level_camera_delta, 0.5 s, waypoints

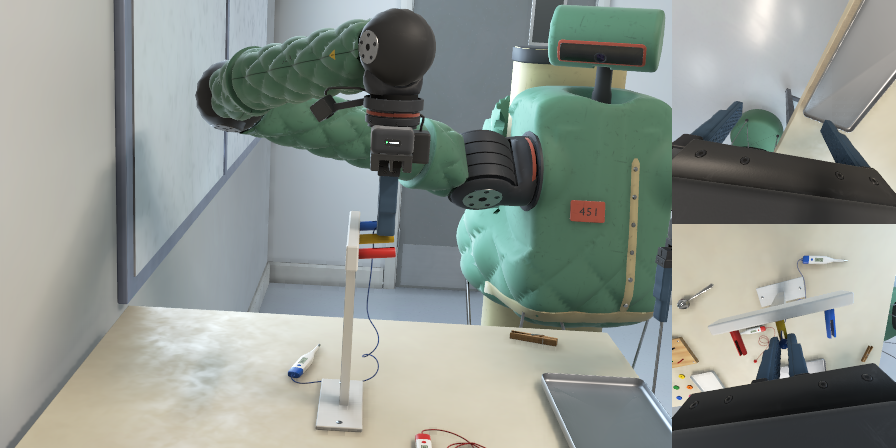R 72 256 1045, 0 100 0, 4 0 100, 11. L 500 370 1108, 0 100 0, -99 0 -12, 110. Camera 497, 1 24 97, 100 -5 0

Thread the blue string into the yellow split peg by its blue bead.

R501500500500500500515 L500500500500500500500
